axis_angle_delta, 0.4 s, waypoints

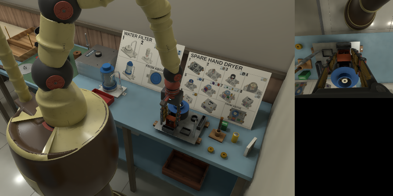R 444 -191 92, 1 -1 -100, -21 98 -1, 52. Base. Camera -236 -666 969, 55 50 -67, 66 -75 -2

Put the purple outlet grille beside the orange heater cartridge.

position: 0.0 -0.1 0.0; rotation: -0.71 0.70 -0.01 0.1; gripper: 5.3
base: 0.0 0.0 0.0
